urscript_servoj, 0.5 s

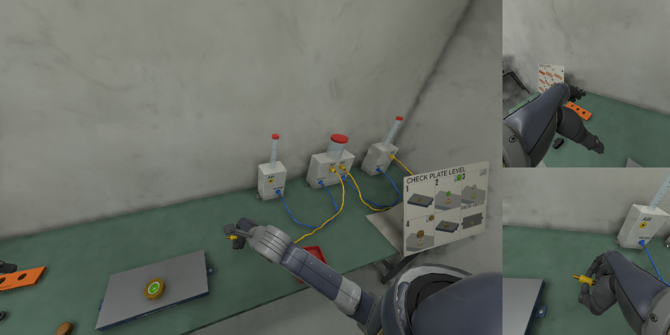R joints 63 28 -96 116 7 -70 74, 460 -72 87, 15 46 -88, 95 -32 -1, 2, tips 18 34 106, 18 58 108, 7 44 63, -10 41 56, -22 41 51. L joints 84 55 -48 124 39 -93 57, 440 421 313, 47 -12 -87, -62 -75 -23, 96, tips 15 12 123, 21 -106 124, 4 -106 125, -13 -107 122, -28 -104 102. Torso joints 589. Base. Camera 115 -25 664, 76 -24 -61, -30 -95 0
servoj([1.1015, 0.4829, -1.6823, 2.0195, 0.1142, -1.2257, 1.2831]) # right
rq_move(250) # right
set_thumb([0.018, 0.034, 0.106]) # right
set_index([0.018, 0.058, 0.108]) # right
set_middle([0.007, 0.044, 0.063]) # right
set_ring([-0.010, 0.041, 0.056]) # right
set_little([-0.022, 0.041, 0.051]) # right
servoj([1.4619, 0.9596, -0.8387, 2.1604, 0.6818, -1.6212, 0.9994]) # left
rq_move(0) # left
set_thumb([0.015, 0.012, 0.123]) # left
set_index([0.021, -0.106, 0.124]) # left
set_middle([0.004, -0.106, 0.125]) # left
set_ring([-0.013, -0.107, 0.122]) # left
set_little([-0.028, -0.104, 0.102]) # left
set_torso([0.589])
set_base([0.000, 0.000, 0.0000])

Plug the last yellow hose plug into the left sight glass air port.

servoj([0.7485, 0.5829, -1.3031, 1.9294, 0.0337, -1.4903, 1.5255]) # right
rq_move(255) # right
set_thumb([0.019, 0.043, 0.102]) # right
set_index([0.020, 0.047, 0.102]) # right
set_middle([0.007, 0.045, 0.062]) # right
set_ring([-0.010, 0.042, 0.056]) # right
set_little([-0.022, 0.042, 0.051]) # right
servoj([1.4635, 0.9579, -0.8388, 2.1611, 0.6825, -1.6204, 0.9981]) # left
set_base([0.000, 0.000, 0.0002])
